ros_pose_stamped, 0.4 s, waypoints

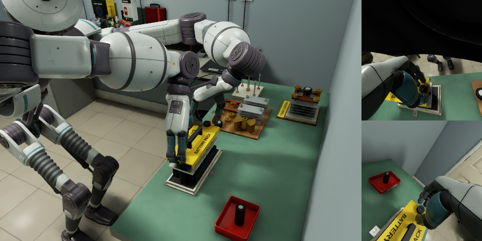R 725 -109 141, 0 0 -100, 20 -98 0, 31, tips 21 33 153, 34 84 154, 9 85 154. L 731 81 141, 0 1 -100, 89 45 1, 32, tips 22 -32 153, 34 -85 155, 9 -84 154. Base. Camera 1040 -680 674, -40 74 -54, 89 45 -5
right_pose: {position: {x: 0.7247, y: -0.1089, z: 0.1408}, orientation: {x: 0.995, y: 0.099, z: -0.001, w: 0.001}}
right_gripper: {position: 0.0314}
right_thumb: {thumb_x: 0.0206, thumb_y: 0.0326, thumb_z: 0.1527}
right_index: {index_x: 0.0337, index_y: 0.0842, index_z: 0.1544}
right_middle: {middle_x: 0.0090, middle_y: 0.0846, middle_z: 0.1543}
left_pose: {position: {x: 0.7313, y: 0.0810, z: 0.1408}, orientation: {x: -0.523, y: -0.852, z: -0.005, w: 0.001}}
left_gripper: {position: 0.0317}
left_thumb: {thumb_x: 0.0216, thumb_y: -0.0323, thumb_z: 0.1533}
left_index: {index_x: 0.0340, index_y: -0.0846, index_z: 0.1550}
left_middle: {middle_x: 0.0087, middle_y: -0.0842, middle_z: 0.1543}
base: {forward: 0.0000, left: 0.0000, turn_left: 0.000}

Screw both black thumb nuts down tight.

right_pose: {position: {x: 0.7235, y: -0.1105, z: 0.1437}, orientation: {x: 0.875, y: 0.485, z: -0.001, w: 0.000}}
right_thumb: {thumb_x: 0.0208, thumb_y: 0.0328, thumb_z: 0.1527}
right_index: {index_x: 0.0339, index_y: 0.0839, index_z: 0.1543}
right_middle: {middle_x: 0.0090, middle_y: 0.0850, middle_z: 0.1543}
left_pose: {position: {x: 0.7303, y: 0.0816, z: 0.1444}, orientation: {x: -0.144, y: -0.990, z: -0.001, w: -0.002}}
left_gripper: {position: 0.0313}
left_thumb: {thumb_x: 0.0215, thumb_y: -0.0314, thumb_z: 0.1533}
left_index: {index_x: 0.0340, index_y: -0.0844, index_z: 0.1551}
left_middle: {middle_x: 0.0087, middle_y: -0.0839, middle_z: 0.1542}
base: {forward: 0.0000, left: 0.0001, turn_left: 0.000}
